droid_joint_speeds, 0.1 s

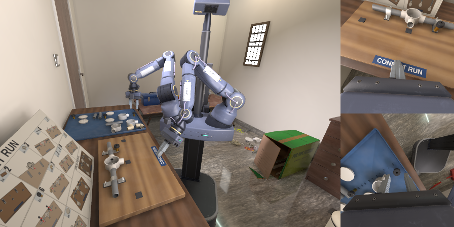R joints 3 -52 -75 123 -62 63 -61, -44 -488 80, 1 0 -100, -11 99 0, 39. L joints -81 73 -47 115 -39 -32 64, 414 -149 36, 50 -46 -73, -67 -74 1, 0. Torso joints 532. Base. Camera 1002 16 478, -91 -19 -36, -22 98 4

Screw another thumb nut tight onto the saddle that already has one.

[-0.12, 0.00, -0.17, 0.01, -0.11, -0.11, 0.07, 0.65, 0.00, 0.00, 0.00, 0.00, 0.00, 0.00, 0.00, 1.00, 0.000, 0.000, 0.000, 0.00]
